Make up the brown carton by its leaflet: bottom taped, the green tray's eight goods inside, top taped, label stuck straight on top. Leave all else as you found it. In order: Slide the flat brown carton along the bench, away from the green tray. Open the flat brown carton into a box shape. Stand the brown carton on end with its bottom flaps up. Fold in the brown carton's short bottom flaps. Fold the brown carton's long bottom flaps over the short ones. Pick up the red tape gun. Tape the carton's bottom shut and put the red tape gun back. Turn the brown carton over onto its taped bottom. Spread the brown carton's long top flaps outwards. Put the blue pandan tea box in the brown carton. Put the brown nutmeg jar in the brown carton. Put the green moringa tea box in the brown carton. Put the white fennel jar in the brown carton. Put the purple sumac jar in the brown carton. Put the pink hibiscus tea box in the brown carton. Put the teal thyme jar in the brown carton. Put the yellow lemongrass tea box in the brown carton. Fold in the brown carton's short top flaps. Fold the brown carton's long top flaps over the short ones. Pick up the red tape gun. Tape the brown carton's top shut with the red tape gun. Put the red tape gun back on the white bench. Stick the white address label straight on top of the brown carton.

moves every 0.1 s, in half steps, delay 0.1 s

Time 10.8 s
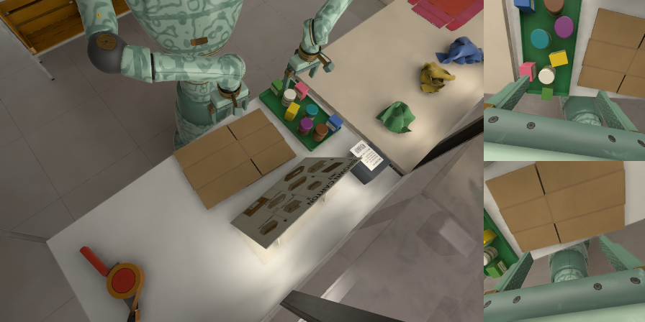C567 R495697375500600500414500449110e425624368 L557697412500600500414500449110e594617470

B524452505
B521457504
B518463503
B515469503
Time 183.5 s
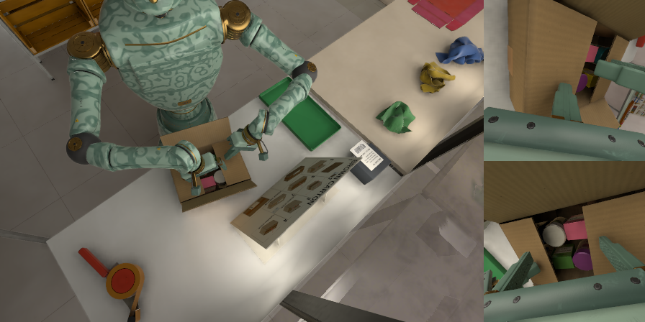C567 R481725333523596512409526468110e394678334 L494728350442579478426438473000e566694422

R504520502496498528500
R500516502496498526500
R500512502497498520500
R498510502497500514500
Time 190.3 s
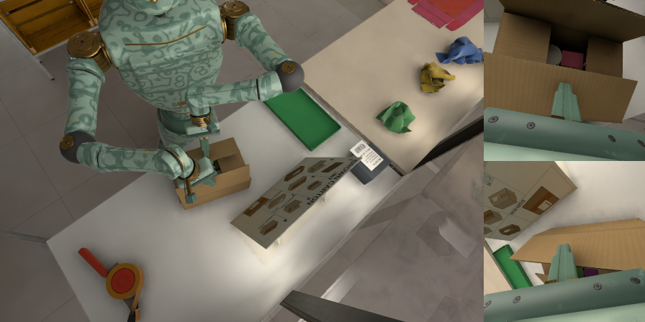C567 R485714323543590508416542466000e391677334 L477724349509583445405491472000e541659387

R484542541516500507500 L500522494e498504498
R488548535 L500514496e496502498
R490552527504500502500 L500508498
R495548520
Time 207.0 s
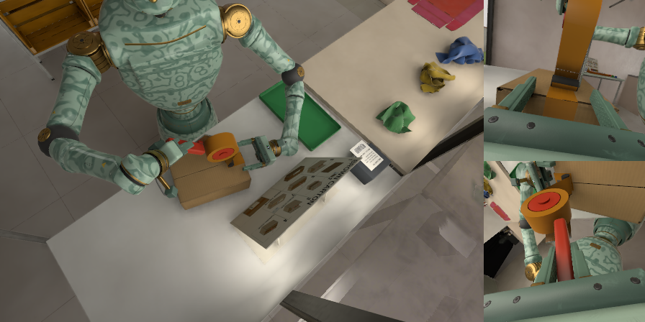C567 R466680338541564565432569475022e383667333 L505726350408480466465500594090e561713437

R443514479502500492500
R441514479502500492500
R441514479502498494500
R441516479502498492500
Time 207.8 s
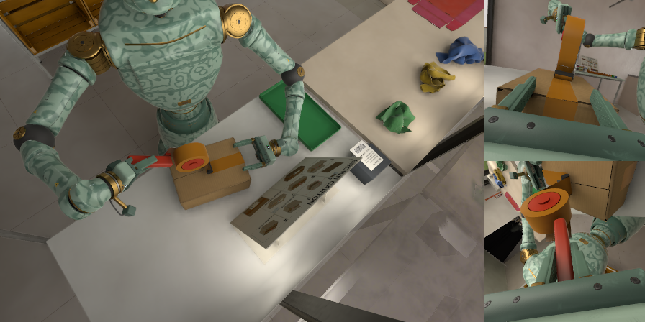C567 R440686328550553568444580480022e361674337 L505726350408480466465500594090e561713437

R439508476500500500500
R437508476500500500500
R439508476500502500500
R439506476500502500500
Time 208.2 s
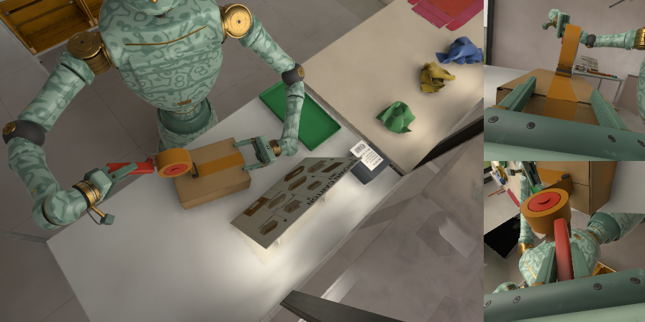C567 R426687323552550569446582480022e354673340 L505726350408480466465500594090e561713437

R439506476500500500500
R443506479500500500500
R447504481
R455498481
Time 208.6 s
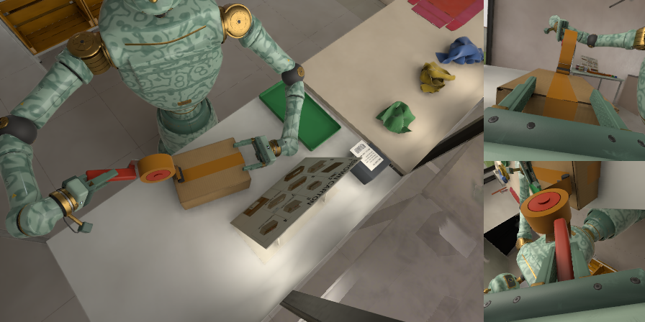C567 R413689318553548570449584481022e349671343 L505726350408480466465500594090e561713437

R461496484
R467498486500500502500
R471496488
R477506491
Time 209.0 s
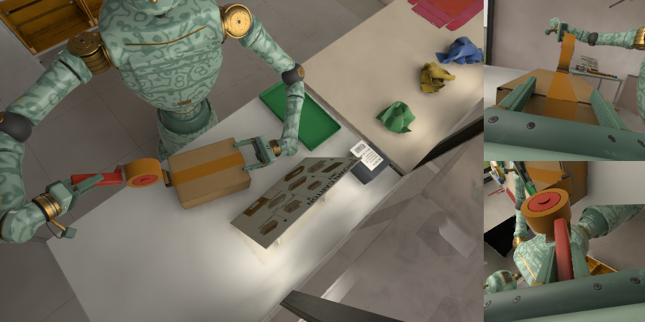C567 R404689315552550569446582481022e348667343 L505726350408480466465500594090e561713437

R482514493
R496518498
R508520502
R518516507502500496500
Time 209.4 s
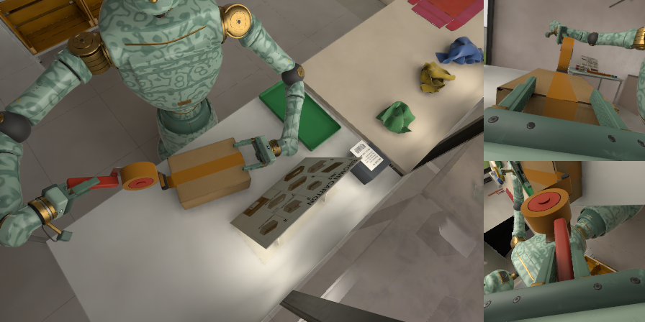C567 R402693314552550569446582481022e347668344 L505726350408480466465500594090e561713437

R524510507
R526508508
R523510509500500498500
R518516507
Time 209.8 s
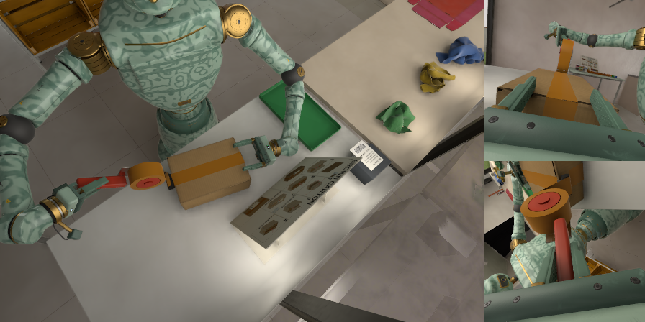C567 R406696315552550569446582481022e348670343 L505726350408480466465500594090e561713437

R514518505502500496500
R510510505
R508500502
hold
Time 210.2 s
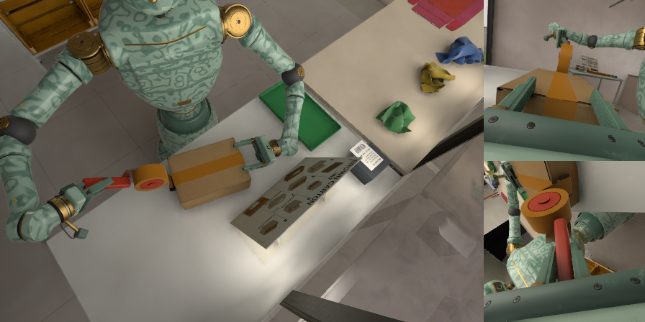C567 R407699316550553568443580480022e348672343 L505726350408481466465500594090e561713437

hold
R514486505500500498500
R523478509498500504500
R529474512498500508500
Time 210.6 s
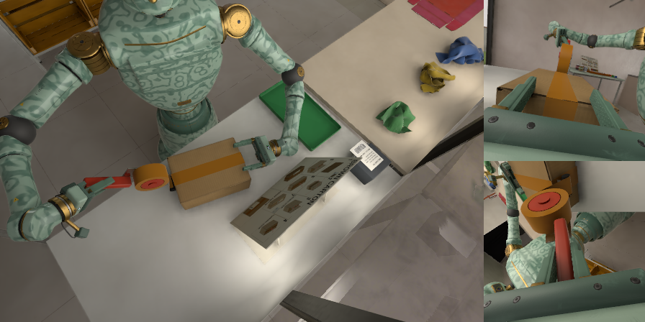C567 R410697317547557567440576478022e348671343 L505726350408480466465500594090e561713437

R533472512497500510500
R535470512497500510500
R535472512497500510500
R533476510498500508500
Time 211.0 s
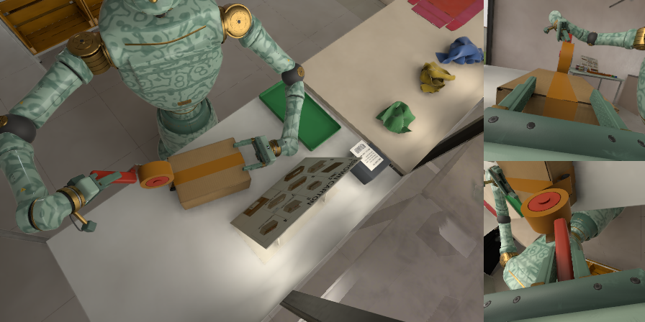C567 R415693319539566564431567474022e351668342 L505726350408480466465500594090e561713437

R529482510500502506500
R520490505
R510496503
R508498502503500490500
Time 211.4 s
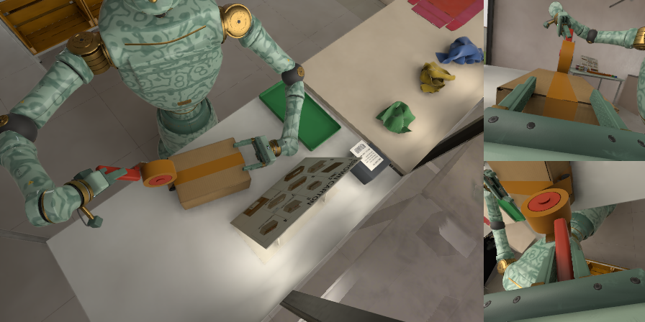C567 R419690320533570563425560473022e354665340 L505726350408481466465500594090e561713437

hold
R506498500 L500512502502500494500
R492496496505502488500 L506502504505500488500
R472490492505502484500 L512490507507500480500
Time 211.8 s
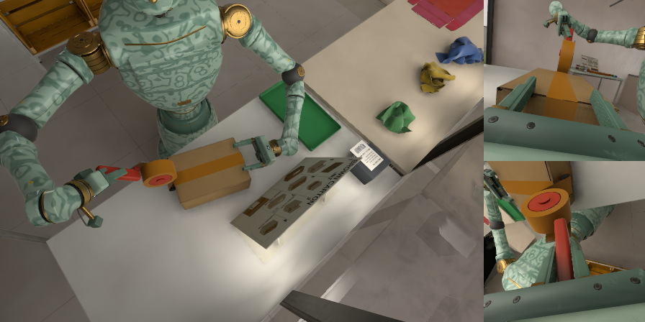C567 R418690320534570563426561473022e354665340 L505726350407483466465500594090e562712437

R444474493507500482500 L522472507514500475500
R422464497505500482500 L523458509521498475500
R420466497497502480500 L519464509527494484500e537440520
R430478492489504481500 L516474507530492494497
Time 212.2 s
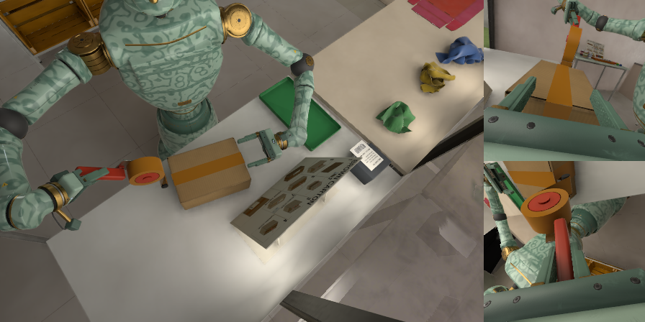C567 R404684318544563564435571474022e345663345 L510719352407504463463491592090e570700442

R453502475479504485500 L516482503534492500500
R474524460469504488500 L514486503534492502500
R487538455467504490500 L512490503534492502500
R491540455466504492500 L510490505534490504500
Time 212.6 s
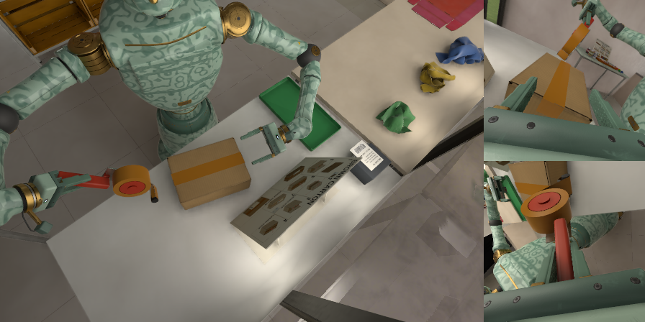C567 R397687311550570550439570463022e340663348 L513717352409512460458470586087e573695444

R491540453464504492500 L510490505534490504500
R491538453464506492500 L510488505534490504500
R491538453465506490500 L510488505534492504500
R491538453464504492500 L510488505534492504497
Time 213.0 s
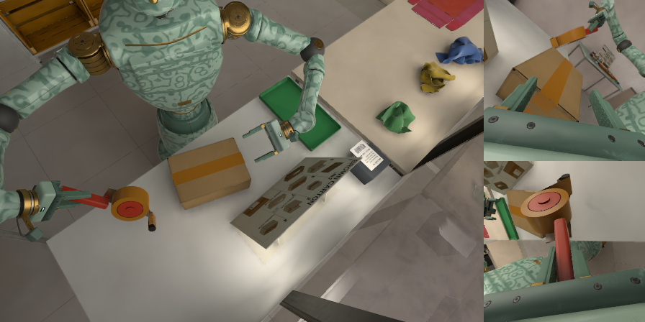C567 R395698300557578524440560446022e335668352 L515714353412521457453446570087e575688446

R491536453464504492500 L510490505534490502500
R491536451464504492500 L512488505534490502500
R491536451464504492500 L512488507534490504500
R491536451464504492500 L510490507534490504500
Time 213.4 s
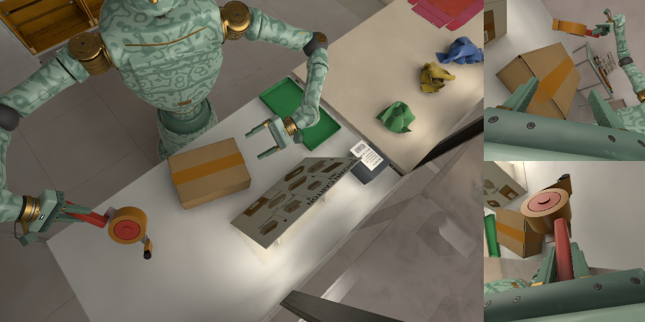C567 R393705290561579504441548436022e333671354 L517712353414530458450431552084e576684447

R491534453462504492500 L510488507532492504500
R491534453462504492500 L510488507532492504500
R489534453464504492500 L510488505534490504500
R491532453464504492500 L510488507534490504497
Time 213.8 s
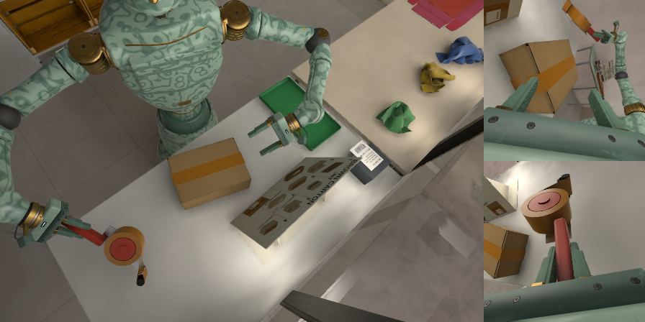C567 R391714279565574480440533427022e330675358 L520710355416537460450419529084e577680448

R491532453462504492500 L510490507534490504500
R491530453462504492500 L510490507534492502500e502476494
R491532453462504492500 L510488507534492502500
R493536455464504492500 L510486507534492504500
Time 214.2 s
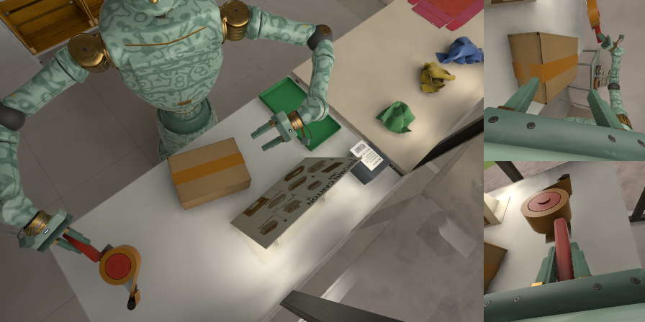C567 R389721268567562459439515423022e329680360 L522707356418545465451413504081e578676447

R492552459466504492500 L508490506530492504500
R494570466472504494500 L506492506522494503500
R495586480484504497500 L504496504512496501500
R498588494 L502498502
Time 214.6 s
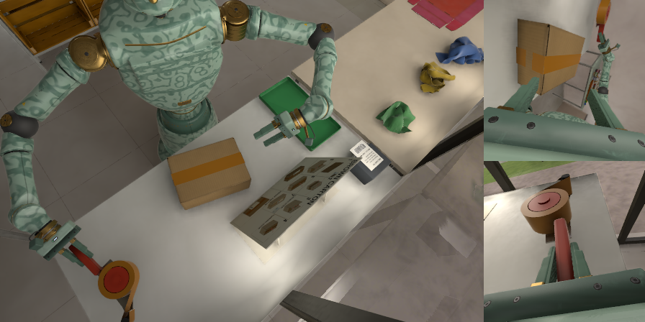C567 R387737260568548444436501423022e335693359 L524706357419550470453413483081e578673445

R502570502
R502548502496500498538
R502524502
R502512504
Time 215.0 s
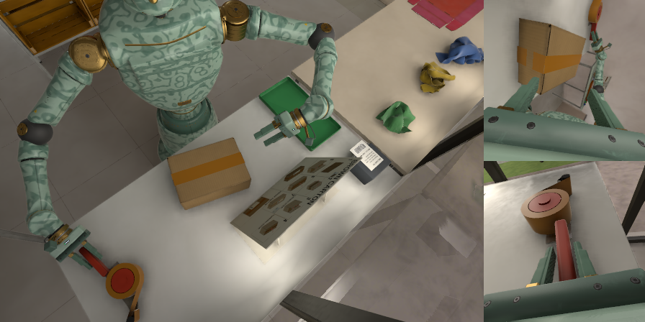C567 R387749260568547443436500423046e339699359 L524705357419550470453413483081e578673445

hold
R500502502
hold
hold
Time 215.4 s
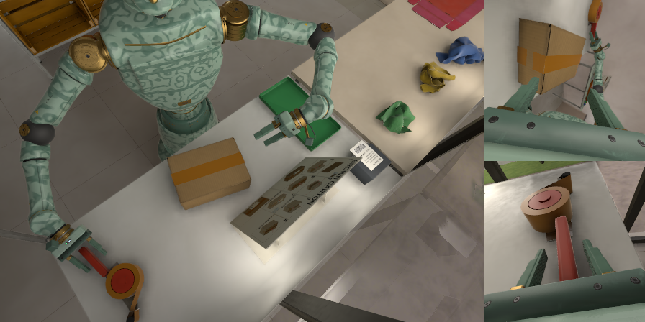C567 R387750260568547443436500423060e339701359 L524705357419550470453413483081e578673445

hold
R500482500
R500460500
R500430500
R502408502502500500500
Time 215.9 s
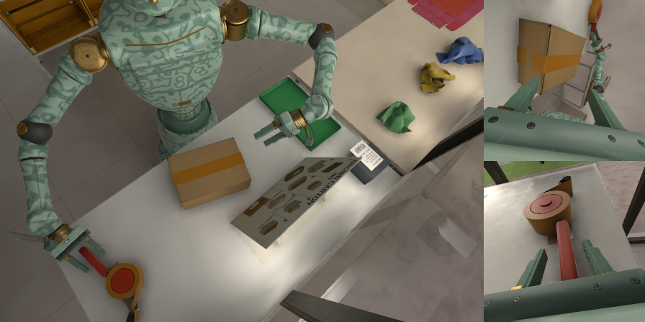C567 R387746260568547443436500423060e338698359 L524705357419550470453413483081e578673445

R507406510508506498500
R515418519516512497500
R522444527522516495500
R528466532526520496497
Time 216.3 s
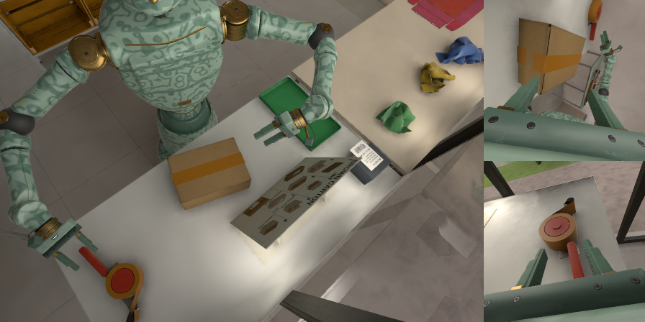C567 R390725262565551443431507428060e329683361 L524705357419550470453413483081e578673445

R532480532528522494500
R532484532530524494500
R532486534530524494500
R534484534530524494500
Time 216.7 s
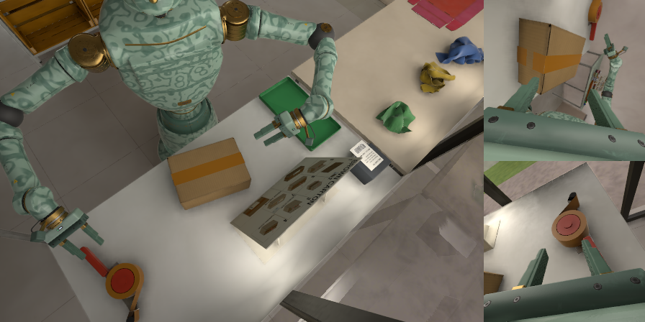C567 R397721270558560445421524443057e327678362 L524705357419550470453413483081e578673445

R532484534530522494500
R532484532530522494497
R534484532528524494500
R534484532528524496500
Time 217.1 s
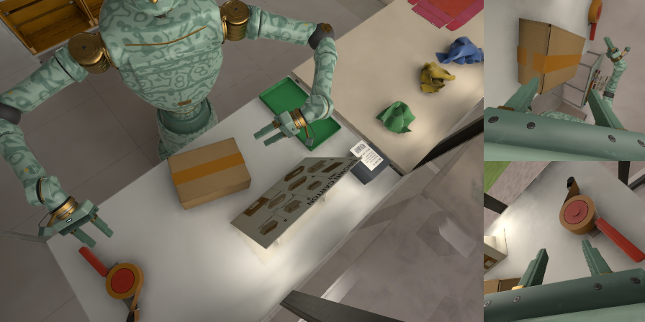C567 R403718276552569450415536462054e328676360 L524705357419550470453413483081e578673445

R532484532530522496500
R534484532530522494500
R532484532528522494500
R532484532528522494496
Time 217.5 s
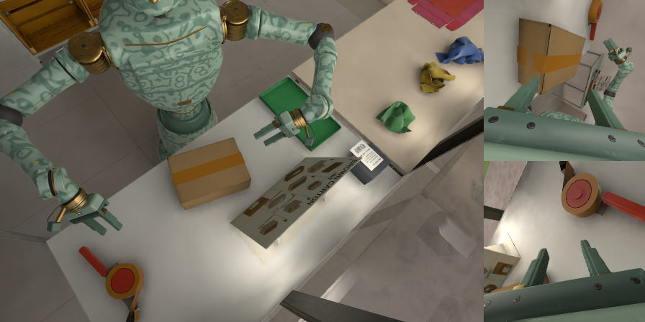C567 R411714284546578458412546490054e333675355 L524705357419550470453413483081e578673445

R532484532530522494500e523490477
R534484532530522496500e523488477
R534484530528522496500e525490477
R534484530528522494500
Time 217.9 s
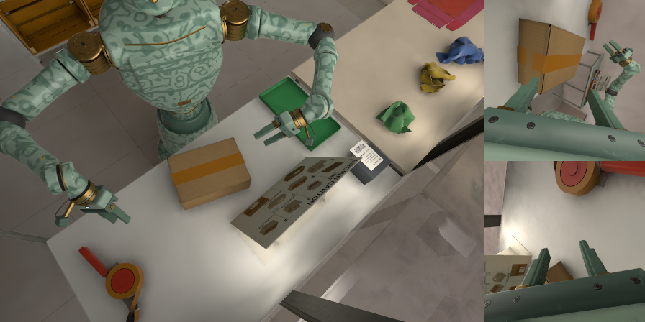C567 R417711290543584468414549512050e336674352 L524705357419550470453413483081e578673445

R532484532530522494500
R532484530530522496497
R532484530528522496500
R532484530528522494500
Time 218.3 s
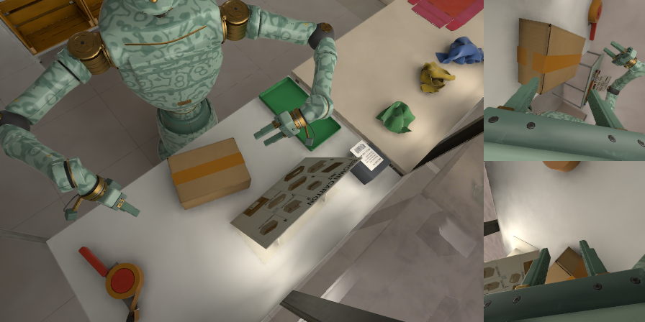C567 R425708296542589480420546538050e342673347 L524705357419550470453413483081e578672445

R532484530528522494500
R532484530528522494500
R532484530528522494500
R532484530530522496496
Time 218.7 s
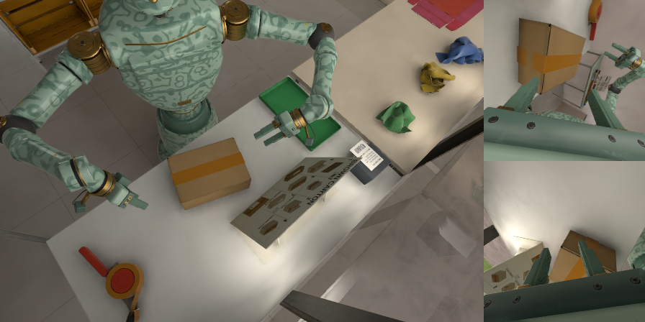C567 R433704304543590493432538563047e349672343 L524705357419550470453413483081e578672445

R532486528530522496500
R532486528528522494500
R530486530528522494500
R530484530528522494500
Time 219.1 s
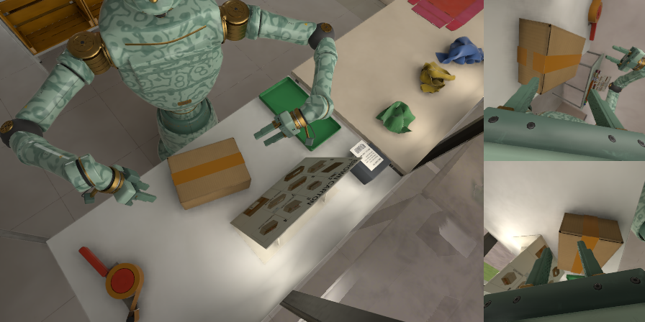C567 R440701310547588506445523580043e354673341 L524705357419550470453413483081e578672445

R532484528528522494500
R530486528528522496497
R527488524526520496500
R521488519520516495500
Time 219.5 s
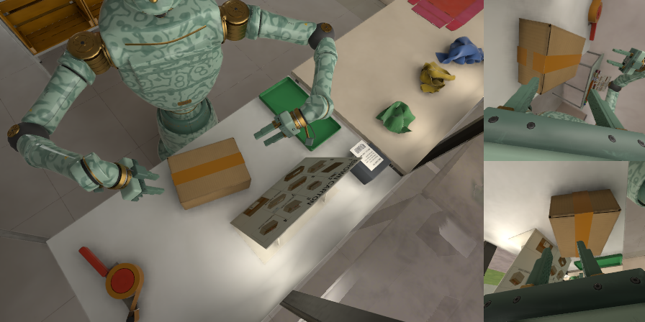C567 R447698316551584517460506592040e358675339 L524705357419550470453413483081e578672445

R511494513510508497500
R504498506504502498500
hold
hold
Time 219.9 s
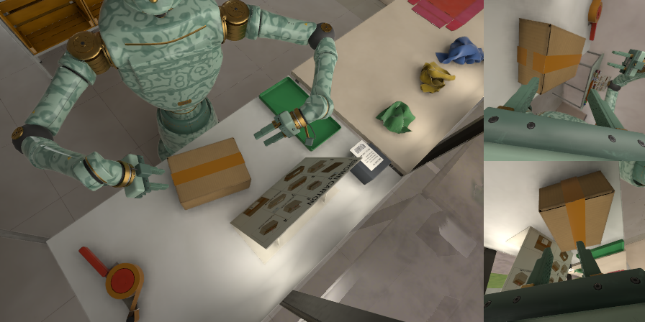C567 R449697318554582520466500594040e358676339 L524705357419550470453413483081e578672445

B500500501
B501497510
B503491526
B505485544
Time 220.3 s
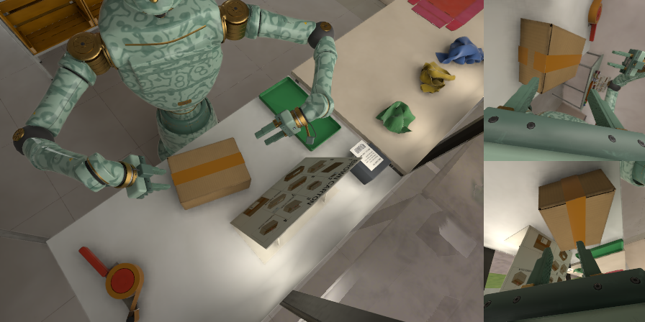C567 R451697318554582521464500593040e359676338 L525705358419550468453413482081e578672446

B506481556
B507479561
B507479561
B506482553
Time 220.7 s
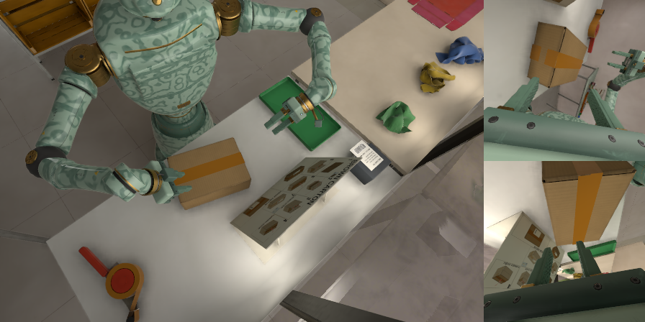C567 R470697317549582531446500584040e377676318 L535705370427550453458413473081e569672468

B504487540
B502493522
hold
hold
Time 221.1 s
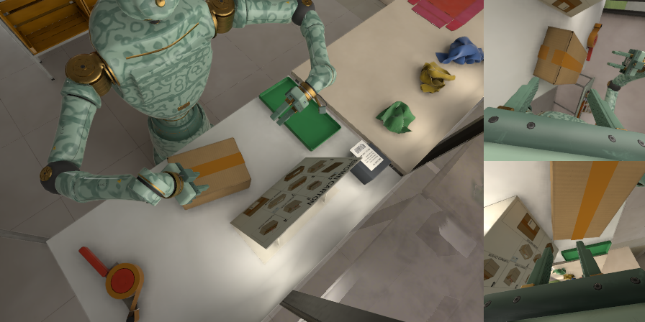C567 R477697317546582535440500580040e385676311 L538705376431550448460413470081e564672476

hold
hold
L516500501502490500497
L536504502502480500493
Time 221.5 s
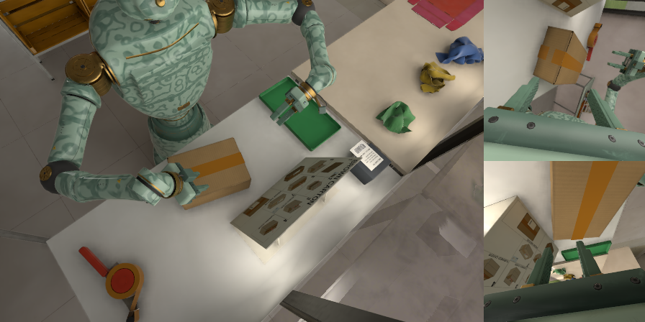C567 R477697317546582535440500580040e384676311 L539706376432550446461414468081e564672477

L556506501504468498500
L572508500506458498496
L578510501506454500500
L580510503508454500496
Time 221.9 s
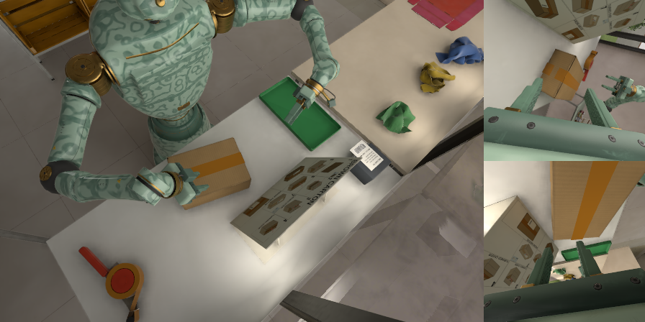C567 R477697317546582535440500580040e384676311 L552707376447553433470415457070e563672482

L580510503508454498500
L580508501506454498496
L580508501506454498500
L580510501508454498497
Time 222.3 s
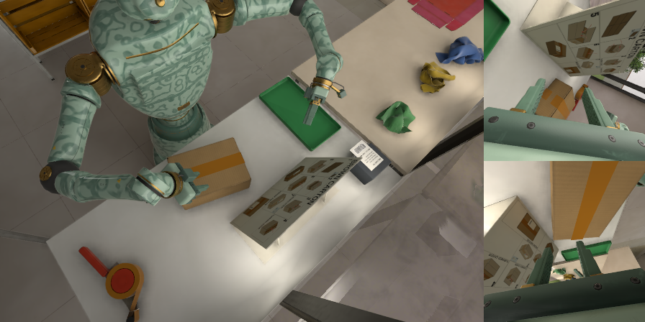C567 R477697317546582535440500580040e384676311 L569710376473557422487418444062e561671487

L580510501508454498500
L580510501506454498496
L578510501506454498500
L578510501508454498496
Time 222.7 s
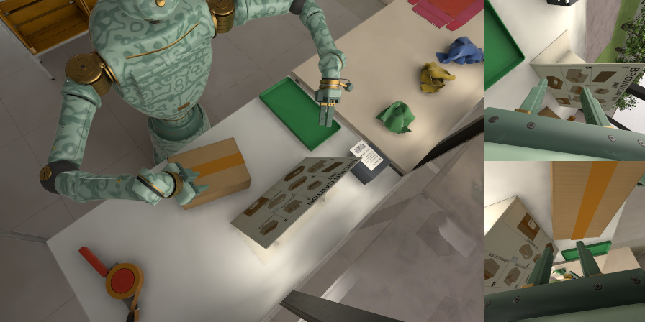C567 R477697317546582535440500580040e384676311 L587712377501562421507421439055e561670488

L580510501508454498500
L580510501508454498496e510492469
L580510501508452498500e510492463
L578508499506454498500e508496462
